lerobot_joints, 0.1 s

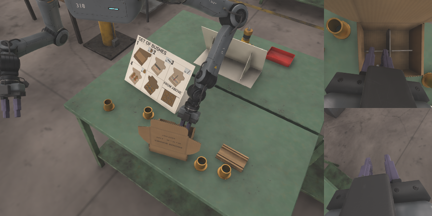R joints -17 10 23 126 -55 -44 36, 453 -296 328, 76 20 -61, 26 -97 0, 32. L joints -41 60 -13 107 -9 -17 48, 277 390 114, 48 -18 -86, -33 -94 1, 19. Torso joints 720. Base. Camera 923 388 1093, -62 -10 -78, -17 99 1
{"right_j1.pos": -17.1, "right_j2.pos": 9.7, "right_j3.pos": 23.0, "right_j4.pos": 125.5, "right_j5.pos": -55.5, "right_j6.pos": -43.7, "right_j7.pos": 35.6, "right_grip.pos": 34, "left_j1.pos": -41.1, "left_j2.pos": 60.0, "left_j3.pos": -13.0, "left_j4.pos": 106.6, "left_j5.pos": -9.2, "left_j6.pos": -17.1, "left_j7.pos": 48.0, "left_grip.pos": 20, "t1.pos": 720.2, "forward.pos": 0.0, "left.pos": 0.0, "turn_left.pos": 0.0}

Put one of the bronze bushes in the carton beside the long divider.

{"right_j1.pos": -17.1, "right_j2.pos": 9.7, "right_j3.pos": 23.0, "right_j4.pos": 125.6, "right_j5.pos": -55.5, "right_j6.pos": -43.7, "right_j7.pos": 35.6, "right_grip.pos": 34, "left_j1.pos": -36.4, "left_j2.pos": 66.4, "left_j3.pos": -12.7, "left_j4.pos": 98.3, "left_j5.pos": -16.7, "left_j6.pos": -2.9, "left_j7.pos": 44.8, "left_grip.pos": 59, "t1.pos": 720.1, "forward.pos": 0.0, "left.pos": 0.0, "turn_left.pos": 0.0}
